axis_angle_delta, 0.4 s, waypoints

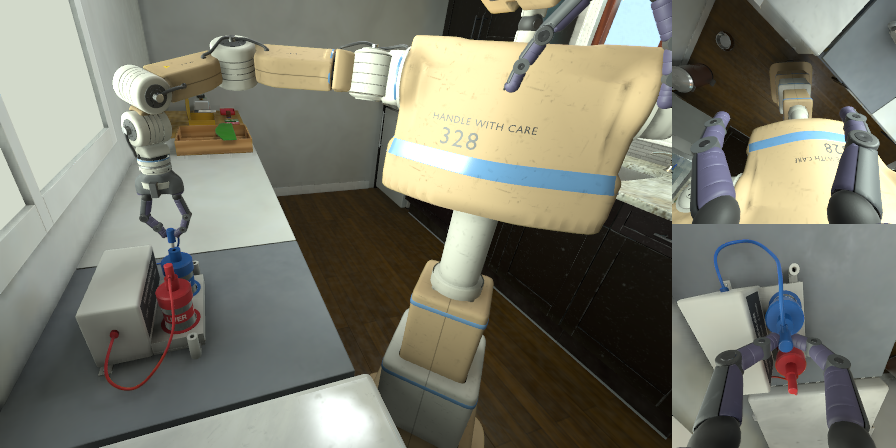R 337 -614 204, 0 0 -100, -60 80 0, 10, tips 0 -12 145, 0 15 146. L 275 72 579, 0 0 -100, 0 -100 0, 126, tips 0 75 146, 0 -74 147. Base. Camera 759 2 609, -79 -37 -48, -45 89 6

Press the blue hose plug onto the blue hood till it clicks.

right position: -0.1 0.1 -1.6; gripper: 0.0; thumb: 0.0 2.5 -1.5; index: 0.0 -3.8 -2.4
left position: 0.1 0.0 0.0; rotation: 0.20 0.97 0.16 0.1
base: 0.0 0.0 0.0
